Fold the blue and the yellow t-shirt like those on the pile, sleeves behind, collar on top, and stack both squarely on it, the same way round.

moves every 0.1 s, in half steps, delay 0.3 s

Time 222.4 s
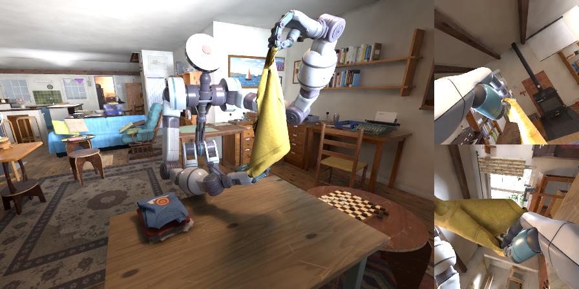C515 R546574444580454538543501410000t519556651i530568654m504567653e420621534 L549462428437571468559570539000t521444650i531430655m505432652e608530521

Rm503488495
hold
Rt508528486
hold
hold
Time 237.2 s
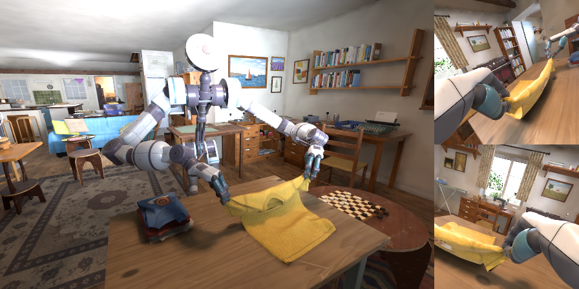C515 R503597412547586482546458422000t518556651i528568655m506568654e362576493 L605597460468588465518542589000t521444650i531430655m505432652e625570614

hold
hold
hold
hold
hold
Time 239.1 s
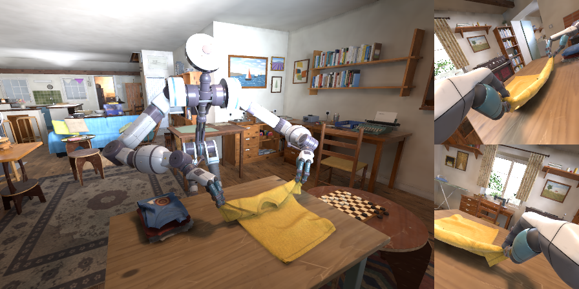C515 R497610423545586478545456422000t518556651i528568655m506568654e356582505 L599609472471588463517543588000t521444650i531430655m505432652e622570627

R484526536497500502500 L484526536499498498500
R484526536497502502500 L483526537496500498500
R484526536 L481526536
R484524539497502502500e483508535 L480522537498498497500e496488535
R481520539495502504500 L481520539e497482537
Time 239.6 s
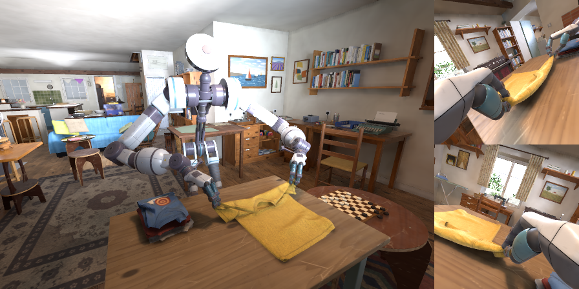C515 R492616433544586475545455423000t518556651i528568655m506568654e351585515 L595616481474588460518545588000t521444650i531430655m505432652e620569637

R482520540495502504500 L482520540498498497500e493486537
R485518538497502502500 L483518537498498497500e491490536
R492512526 L488514524e495494521
Le499498508
L502500499500500500500
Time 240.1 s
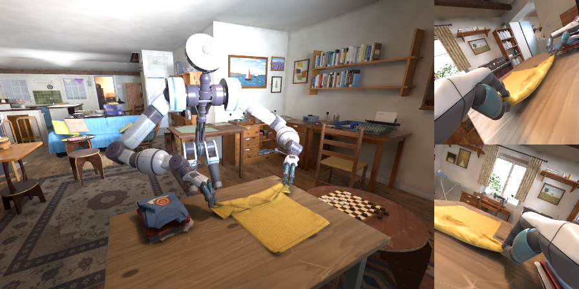C515 R488621442542586472545454424000t518556651i528568655m506568654e348587523 L590621490477588458518546587000t521444650i531430655m505432652e618566645

R500504497
hold
hold
R498498501
L500500500
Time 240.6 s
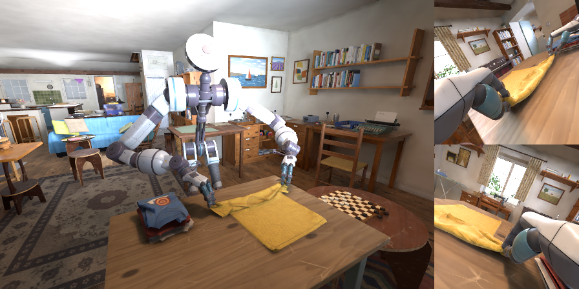C515 R487623444542586472545454423000t518556651i528568655m506568654e347588526 L589622492477588458518547587000t521444650i531430655m505432652e618566648

hold
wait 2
R498500501500500503500t507525488i501478490m500489495 Lt504477489i497522490m501506497
R497502502501502504500t505512495i501487494m500493497 L500502503502500499500t502490496i498513495m501502499
R497502502501502504500t503494501i499500499m500502499 L501502504504500499500t501507502i500501499m500497502
R497502502501502504500t502491503i494504501m500501500 L501502504t503511503i502499500m500497502
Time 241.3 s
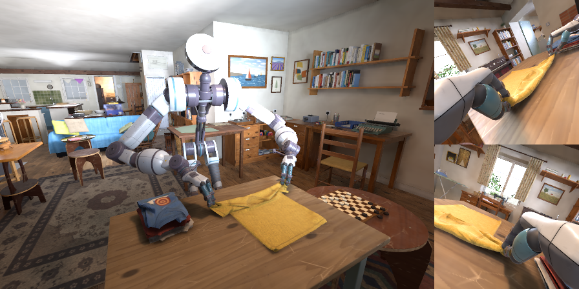C515 R487622444542586472545454423000t518556651i528568655m506568654e347588526 L589622492477588458518547587000t521444650i531430655m505432652e618566648

R496502501t503486503i497506501m500504500 L502502503502500499500t502516503i500495500m500494502
R496502501501500504500t503490502i498504500m500502500 L502502503502500499500t501511502i500497500m500497501
R496500501t501492500i499506500m500505500 L504500505504500499500t500507501i500495500m500496500
R494498502502502503500t500500499i500501500m500501500 L502500506t500501500i500499500m500499500
R494498502502502503500t499499500i501503500m500503500 L502498506t500502500i500496501m500496500
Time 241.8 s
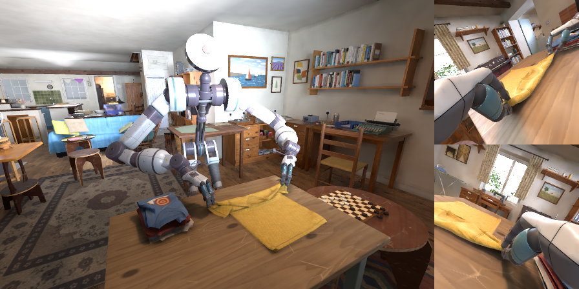C515 R486623445538588472545456423005t521545653i530571655m506571654e346587525 L590623493478589460518544588010t522457653i530427654m506427655e619564648

R494498502 L502498506502500499500t500500499i500499500m500499500
R494498502501500504500t500495500i500505500m500505500 L502498506t500504500i500496500m500496500
R494500502t500499500i500501500m500501500 L502500506503500500500t500501500i500499500m500499500
R494498502500502503500t500496500i500504500m500504500 L502500506503500500500t500504500i500496500m500496500
R492498503502502503500t500499500i500501500m500501500 L503498508504500499500t500501500i500499500m500499500
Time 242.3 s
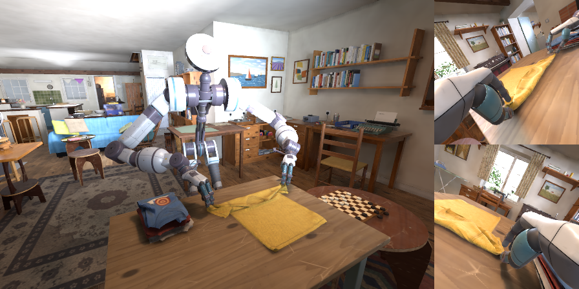C515 R484623445535590473546458422014t521541653i530575655m506575654e346586524 L590623495479590462518542589017t522461653i530423655m506423655e620562649

R491486504501502504500t500495500i500505500m500505500 L504486512t500505500i500495500m500495500
R486474505502502506500t500499500i500501500m500501500 L506474515504500499500t500501500i500499500m500499500
R483470507502502506500t500496500i500504500m500504500 L507470517504500499500t500504500i500496500m500496500
R484466505503502508500t500494500i500506500m500506500 L505466514506500498500t500505500i500495500m500495500
R492456503507500510500 L500456507508498494500
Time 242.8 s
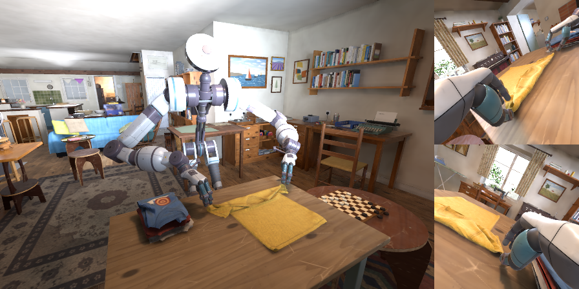C515 R482621446531591473546460421023t521536653i530580655m506580654e344584523 L591621497479591464518540590026t521465653i530419655m506419655e622557650

R502442499510500510500i500504500m500504500 L496442498513498491500
R506436498511502512500t500498500 L494436495515498487500
R509440499512502513500e522480442 L495438494513496488500
R506462501 L496462498508498494500
L499486498503500498500
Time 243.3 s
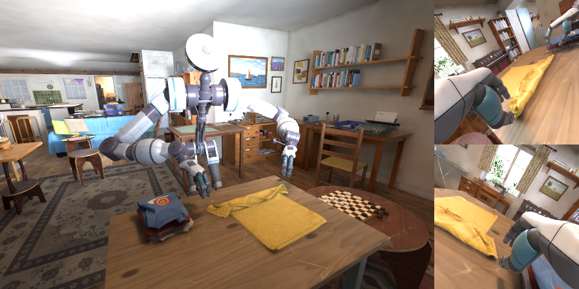C515 R479609447524594477548468418036t521530653i530586655m506586654e344578515 L592609500484594472519531593037t521470653i530413655m506413655e626549649

R498498501
R500498500
L500500500
hold
R502500499
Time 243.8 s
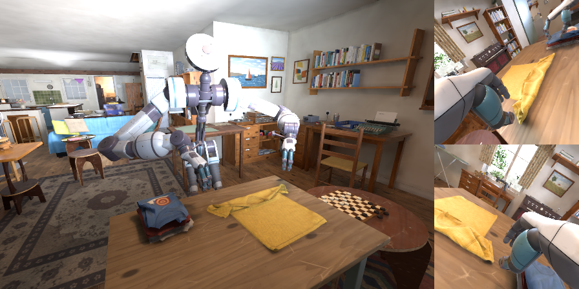C515 R480602447519596481549474417037t521529653i530586655m506587654e346576510 L591602499489597476519525595037t521470653i530413655m506413655e627547647

R500500497
hold
hold
hold
R524500482502496503500 L499502478503490498500e501520477
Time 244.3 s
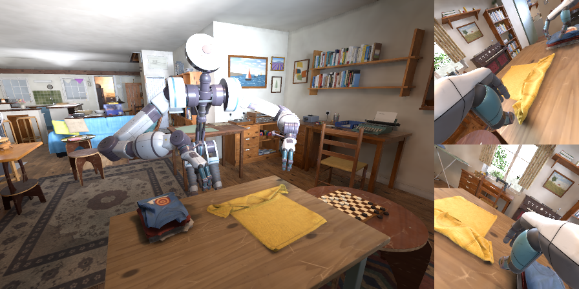C515 R480602447519596481549474417037t521529653i530586655m506587654e346576510 L591602499488596476519526595037t521470653i530413655m506413655e627547647

R549500465502490506500 L499502454505480496500e494556455
R562502453501488509500 L500500438506474495500
R564502451501488509500 L500502438506472495500
R563498454503488508500 L498496440505472494500
R562498455503488508500 L498498442505474494500
R562500453500488507500e568496448 L498498440507474493500
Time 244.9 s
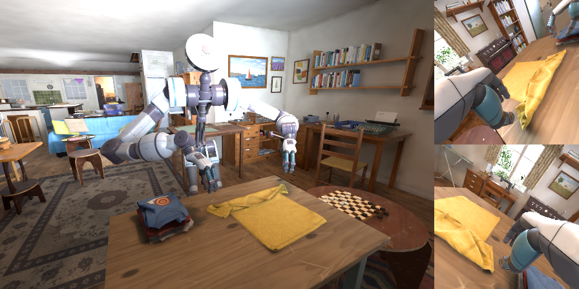C515 R490603440515597484556478420037t521529653i530586655m506587654e359580499 L591603490494598479506521598037t521471653i530413655m506413655e624562636

R564500451500488507500 L498500440507472493500
R562500453500488507500 L497500438505472494500
R560500454503488508500 L498502440505474494500
R562504450504494505500 L503506433506480495500
R564512449504502502500 L511512423504488499500
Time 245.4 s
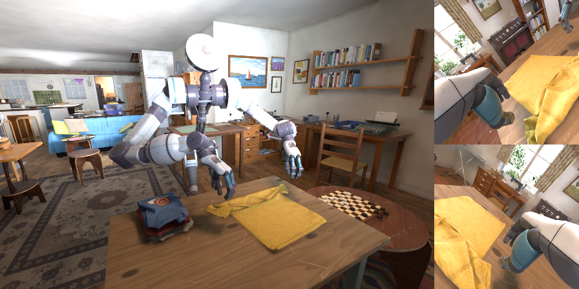C515 R507602427509599487566484426037t521529653i530586655m506587654e379579485 L591602474503599485482515597037t521471653i530413655m506413655e616582613

R566522447504508502500 L516520417504492502500
R563522444504508502500e578498475 L517522418504494502500
R563520444503508500500e578494475 L517522418504494502500
R563520444503508500500 L516520417502494503500
R564522446504508502500 L516520417502492503500
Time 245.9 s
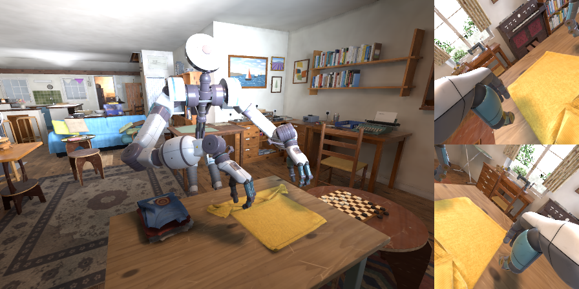C515 R522605416505600492568490427037t521529653i530586655m506587654e396579478 L593605457506599491468511594037t521471653i530413655m506413655e610589593

R562518445504508502500 L518522420504492502500
R549526452504506502500 L519530434504494502500
R533536461504506502500 L516538451504496502500
R524542468504506502500 L516540464502496503500
R522538469503506500500 L517540468502496503500
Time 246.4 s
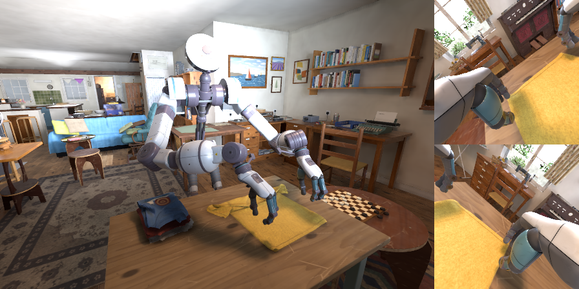C515 R539611401502600497563496422037t521529653i530586655m506587654e418576472 L598610435503600496462505592037t521471653i530413655m506413655e603590571

R515534479501504502500 L512536479502496503500
R504532492 L506532491
R499528498 L502526499
R498524501e495506504 L500524503
R498524501e497504502 L498524501e500502507
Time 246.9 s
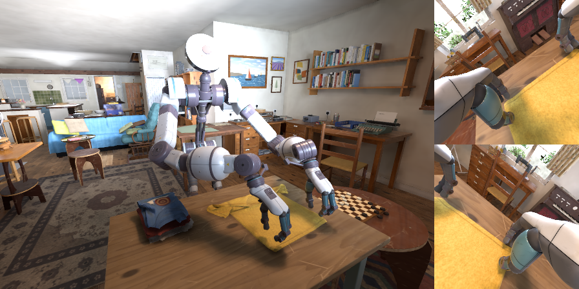C515 R547621393500600501560501420037t521529653i530586655m506587654e432575472 L602621425500600501458499591037t521471653i530413655m506413655e598591561

R500524500 L500526500
R500518500 L502516499
L500508500
hold
R500502500
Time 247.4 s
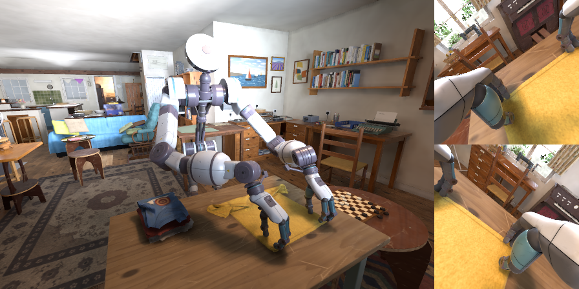C515 R546628393500600501559501420037t521529653i530586655m506587654e432577473 L602628425500600500458500591037t521471653i530413655m506413655e597592562

L500502500
Rt501500500
hold
R500504500t501501500m500499500 L500504500t500499500i500501500m500501500
Rt500504500i500498500 Lt500496500i500502500
Rt501510498i500494499m500497499 Lt501492499i500505499m500503499
Rt501515497i500491498m500496499 L500504500t501488498i500507499m500504499
R500504500t501514497i500491498m500495499 Lt501490498i500507499m500504499
Rt501511497i500492498m500495499 L498502501t501489497i500507498m500504499
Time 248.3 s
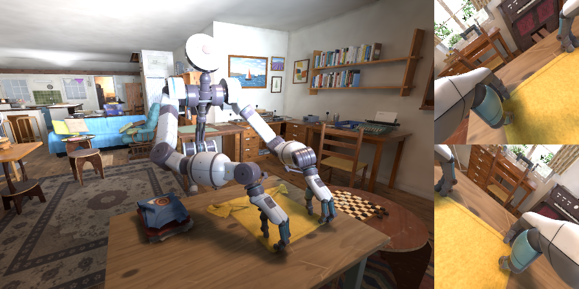C515 R546628393500600500559500420034t522531653i530586655m506586654e432577473 L602628425500600500458500591034t521469653i530414655m506414654e597592563

R500502503t500508498i500494499m500496499 L500502503t500492498i500506499m500504500
Rm500497500 Lt500493499i500505499m500504500
Rt500501500i500499500 Lt500498500
Rt500498501i500500501 L498502501
R500500500t499496502i500501501 Lt500502501i500500501
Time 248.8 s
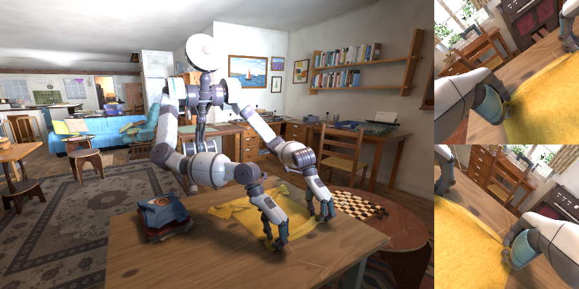C515 R546628393500600500559500420007t523549649i530573652m506579652e432577473 L601628425500600500458500591010t522453650i530425653m506421653e597592563

R498500501t499495502i500502501m500500501 Lt499504502i500499501m500500501
R498502501t499495502i500503501 Lt499505502i500498501
hold
Rt500497501i500502501 Lm500501501
Rt500497501i500502501 L500502500t500502501
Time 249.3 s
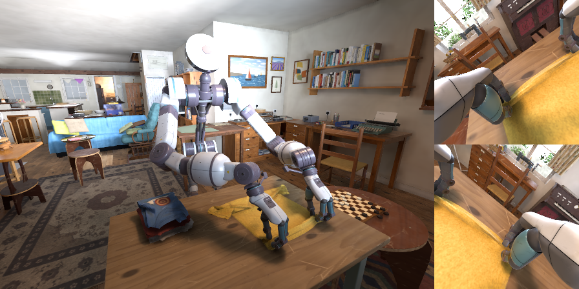C515 R546628394500600500559500420011t522544651i530575653m506578654e431577473 L601628425500600500458500591012t522456652i530426653m506422654e597592563

R500502500t500496501i500503501m500501501 L498502501t500503501i500497501m500500501
R498502501t500499501 Lt500501500
Rt500506499i500498500m500499500 L498504501t500496499i500501500m500501500
Rt501512497i500493499m500496499 Lt501493498i500504499m500502499
R500504500t501512496i500493498
Rt501512496i500492497m500495498 Lt501492498i500505499m500502499
Rt501507498i500495498m500497499 Lt501488497i500508498m500504499
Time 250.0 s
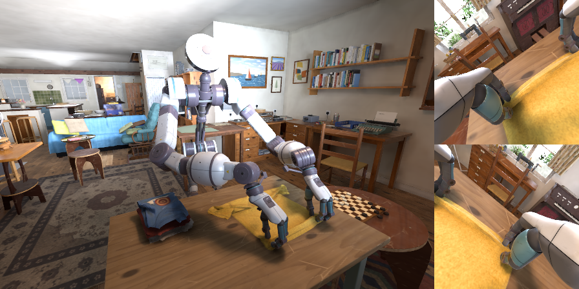C515 R546628394500600500559500420015t522542653i530577654m506579654e431577473 L601628426500600500458500591015t522458652i530423654m506423654e597592563

R500502503t501511496i500492497m500496498 L498502501t502481493i500513496m500507498
Rt502517493i499488495m500495498 Lt502478490i499515494m501508497
Rt503522490i499484494m501493498 L500502503t502476489i499517493m501508497
R498502501t503523489i499483493 L500502503t502477490
Rt503523489i500482493m500495499 Lt503475489i500518493m500506498
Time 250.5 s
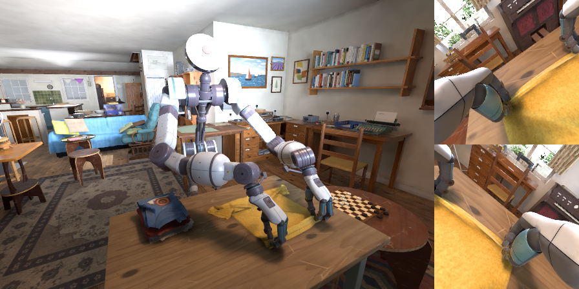C515 R546628394500600500559500420000t522552650i530571653m506572652e431578474 L601628426500600500458500591000t523449651i530429653m506428653e597592564

R498502501t503524489i500481493 L498502501t503474488i500519492m500506498
Li500520492m500507498
R498502501t503524489i499480492m501495498 L498502501t503474488m500507497
Rt504525489 Li499521492
Lt502473488m500507497
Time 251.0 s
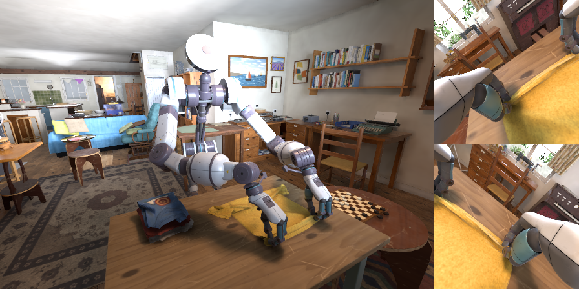C515 R546628394500600500559500420000t522555650i531571653m506567651e430578474 L601628426500600500458500591000t523447650i530428653m506431652e597593564

Ri498479492m500494498 Lt502473487
R501502502t503525488 Lt503472487i500522491
Ri498478491 L501502502m501507497
R498492501t504526487i499478491m500493497 L501490502
R497476502 L498476501
R497464502 L497466502
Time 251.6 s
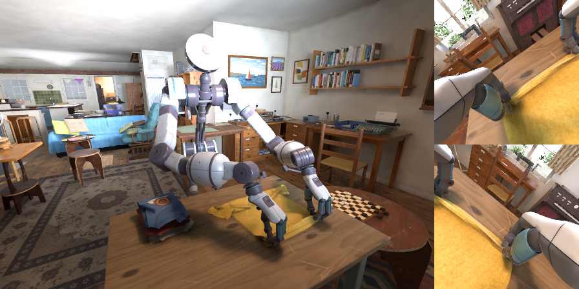C515 R545628395500600500559500420000t522555650i530571654m506567652e430578474 L601628427500600500458500591000t524447651i531428654m506433652e597593564

R498462504t504527487 L496464505i497522491
R496460508500498500500 L494460509502502499500
R492454513500496500500 L493454515502504499500
R490450517500496500500i498478490 L492450516500506500500t503471486m500507497
R490452517500496500500e480484490 L490452517
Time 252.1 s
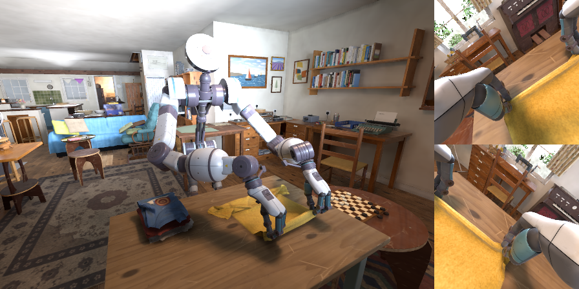C515 R545620396500600500560500420000t522555650i531570654m505566652e428576472 L600620428500600500458500591000t523447651i530429654m506434652e599591564

R493466510 L493466510i500523490
L498486504
R501504502503498500500
hold
L500500500500502500500
